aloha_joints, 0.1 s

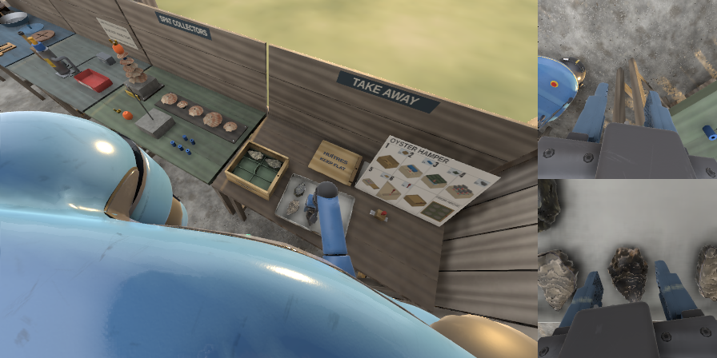R joints -23 1 95 0 -96 16, 413 -74 47, -1 0 -100, 13 -99 0, 64. L joints 77 22 83 2 -103 45, 202 691 135, 4 2 -100, 85 52 4, 45. Torso joints 772. Base. Camera 89 24 878, 43 17 -89, 38 -93 0
[1.336, 0.378, 1.453, 0.037, -1.804, 0.790, 0.48, -0.403, 0.020, 1.656, -0.001, -1.683, 0.276, 0.68, 0.772, 0.000, 0.000, 0.000]

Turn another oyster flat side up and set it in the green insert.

[1.337, 0.377, 1.454, 0.037, -1.804, 0.790, 0.48, -0.403, 0.022, 1.594, -0.001, -1.623, 0.274, 0.68, 0.772, 0.000, 0.000, 0.001]
